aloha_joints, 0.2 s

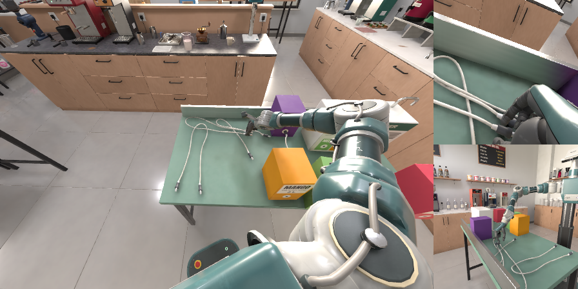R joints 78 65 -116 77 -128 25 -92, 586 -434 45, 11 25 -96, 80 -59 -6, 10, tips 15 28 124, 16 62 125, 6 44 74, -10 40 66, -21 39 60. Torso joints 833. Base. Camera 122 -36 686, 56 -24 -80, -40 -92 0
[1.358, 1.130, -2.026, 1.350, -2.239, 0.443, -1.601, 0.11, 0.015, 0.028, 0.124, 0.016, 0.062, 0.125, 0.006, 0.044, 0.074, -0.010, 0.040, 0.066, -0.021, 0.039, 0.060, 0.833, 0.000, 0.000, 0.000]

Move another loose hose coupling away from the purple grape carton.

[1.326, 1.115, -2.017, 1.329, -2.266, 0.427, -1.572, 0.13, 0.015, 0.027, 0.124, 0.015, 0.066, 0.126, 0.006, 0.044, 0.074, -0.010, 0.040, 0.066, -0.021, 0.039, 0.060, 0.833, 0.000, 0.000, -0.001]
